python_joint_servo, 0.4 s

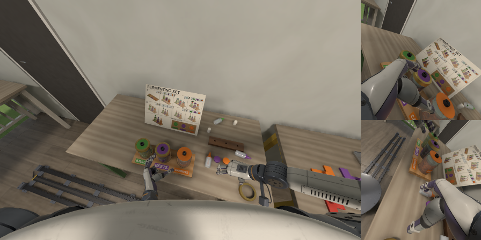R joints 10 81 -66 127 49 -19 -8, 273 -249 111, -1 0 -100, 48 88 -1, 96, tips 15 -11 123, 24 104 125, 6 105 125, -10 40 66, -21 39 60. L joints -43 14 -32 121 89 36 -14, 322 87 173, 75 -56 -34, -60 -80 0, 96, tips 15 11 123, 24 -105 125, 6 -105 125, -10 -40 66, -22 -40 59. Torso joints 915. Base. Head 0 52. Camera 125 0 769, 62 0 -79, 0 -100 0
right.servo_j([0.176, 1.417, -1.144, 2.215, 0.849, -0.340, -0.136])
right.gripper.move(0.096)
right.move_thumb(0.015, -0.011, 0.123)
right.move_index(0.024, 0.104, 0.125)
right.move_middle(0.006, 0.105, 0.125)
right.move_ring(-0.010, 0.040, 0.066)
right.move_little(-0.021, 0.039, 0.060)
left.servo_j([-0.745, 0.243, -0.551, 2.118, 1.553, 0.624, -0.253])
left.gripper.move(0.096)
left.move_thumb(0.015, 0.011, 0.123)
left.move_index(0.024, -0.105, 0.125)
left.move_middle(0.006, -0.105, 0.125)
left.move_ring(-0.010, -0.040, 0.066)
left.move_little(-0.022, -0.040, 0.059)
torso.move(0.915)
base.move(0.000, 0.000, 0.000)
head.move(-0.002, 0.907)

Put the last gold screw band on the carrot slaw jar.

right.servo_j([0.270, 1.494, -1.284, 2.076, 1.767, -0.306, -1.241])
left.servo_j([-0.745, 0.242, -0.551, 2.118, 1.554, 0.624, -0.254])
left.move_thumb(0.015, 0.011, 0.124)
left.move_little(-0.021, -0.039, 0.059)
